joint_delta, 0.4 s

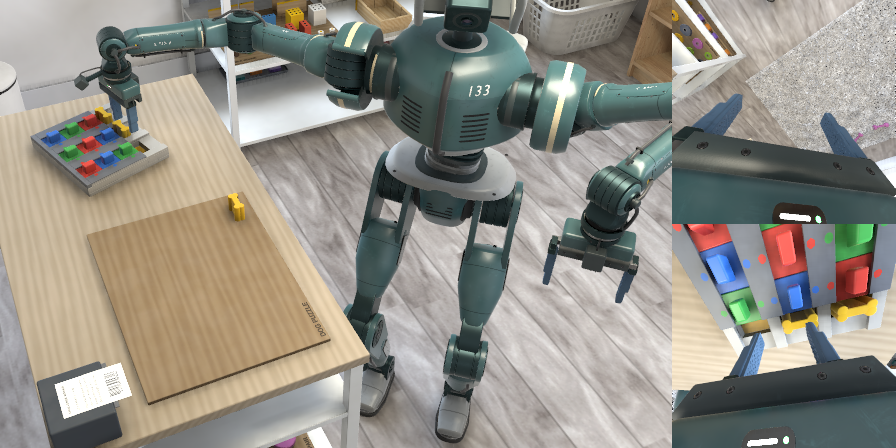R joints 108 116 -100 64 -100 92 -24, 112 -763 928, 0 0 -100, -46 -89 0, 59. L joints -33 129 36 100 121 -81 30, 441 326 1086, 0 0 -100, 0 100 0, 110. Torso joints 392. Base. Camera 1490 229 2092, -70 -23 -67, -33 94 2

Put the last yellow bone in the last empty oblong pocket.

R505576498769496532730507 L499500500501499501500500 T501 B500500500
